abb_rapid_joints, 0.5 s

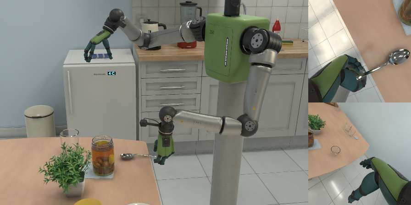R joints 58 55 -34 105 58 -90 30, 576 -327 368, 0 0 -100, 100 5 0, 96, tips 15 -12 123, 21 106 124, 4 106 125, -13 107 122, -28 104 102. L joints 19 13 -29 91 27 -96 109, 481 77 7, -10 -69 -72, -18 -70 69, 32, tips 15 -23 125, 24 -70 125, 6 -70 126, -10 -40 66, -22 -39 60. Camera 1178 1304 771, -46 -82 -34, -88 48 1
T_ROB_R: MoveAbsJ [58.3,55.3,-34.5,105.1,58.2,-89.7,29.6], vmax, fine, tool0;
T_ROB_R: g_MoveTo 96.0;
T_ROB_R: Set_thumb [14.9,-12.0,123.1];
T_ROB_R: Set_index [21.1,105.6,124.2];
T_ROB_R: Set_middle [3.9,106.3,125.3];
T_ROB_R: Set_ring [-12.5,106.7,121.6];
T_ROB_R: Set_little [-28.1,104.4,102.2];
T_ROB_L: MoveAbsJ [19.0,13.3,-29.4,91.2,26.7,-96.1,108.6], vmax, fine, tool0;
T_ROB_L: g_MoveTo 32.0;
T_ROB_L: Set_thumb [14.7,-23.4,124.6];
T_ROB_L: Set_index [23.9,-70.4,125.4];
T_ROB_L: Set_middle [6.4,-70.2,125.5];
T_ROB_L: Set_ring [-9.8,-39.9,65.8];
T_ROB_L: Set_little [-21.6,-38.6,59.5];

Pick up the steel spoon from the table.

T_ROB_L: MoveAbsJ [14.7,13.4,-13.8,79.5,53.4,-86.4,89.9], vmax, fine, tool0;
T_ROB_L: g_MoveTo 31.6;
T_ROB_L: Set_thumb [14.9,-23.7,124.6];
T_ROB_L: Set_index [24.1,-70.7,125.4];
T_ROB_L: Set_ring [-9.9,-39.8,65.8];
T_ROB_L: Set_little [-21.2,-39.1,59.2];
